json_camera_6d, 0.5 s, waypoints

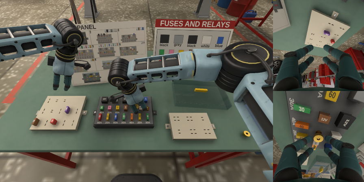R 14 61 552, 29 53 80, -25 -76 59, 31, tips 18 -24 131, 19 24 131, -19 23 131, -19 -23 131. L -313 -28 509, -47 67 57, 35 73 -58, 25, tips 19 20 131, 19 -21 131, -19 -21 131, -19 20 131. Base. Head 0 52. Camera 542, 0 -62 -78
{"right": {"position": [0.014, 0.061, 0.552], "rotation": [-0.922, 0.376, 0.090, -0.253, -0.763, 0.595], "gripper": 0.031, "thumb": [0.018, -0.024, 0.131], "index": [0.019, 0.024, 0.131], "middle": [-0.019, 0.023, 0.131], "ring": [-0.019, -0.023, 0.131]}, "left": {"position": [-0.313, -0.028, 0.509], "rotation": [0.813, 0.074, 0.577, 0.347, 0.734, -0.584], "gripper": 0.025, "thumb": [0.019, 0.020, 0.131], "index": [0.019, -0.021, 0.131], "middle": [-0.019, -0.021, 0.131], "ring": [-0.019, 0.020, 0.131]}, "base": [0.000, 0.000, 0.000], "head": [-0.001, 0.899]}

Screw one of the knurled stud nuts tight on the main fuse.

{"right": {"position": [0.012, 0.059, 0.552], "rotation": [-0.886, 0.463, 0.027, -0.366, -0.733, 0.573], "gripper": 0.031, "thumb": [0.018, -0.023, 0.130], "index": [0.019, 0.023, 0.131], "middle": [-0.019, 0.023, 0.131], "ring": [-0.019, -0.023, 0.131]}, "left": {"position": [-0.313, -0.028, 0.509], "rotation": [0.813, 0.075, 0.577, 0.347, 0.735, -0.583], "gripper": 0.024, "thumb": [0.019, 0.020, 0.130], "index": [0.019, -0.020, 0.131], "middle": [-0.019, -0.021, 0.131], "ring": [-0.019, 0.020, 0.131]}, "base": [0.000, 0.000, 0.000], "head": [-0.001, 0.899]}
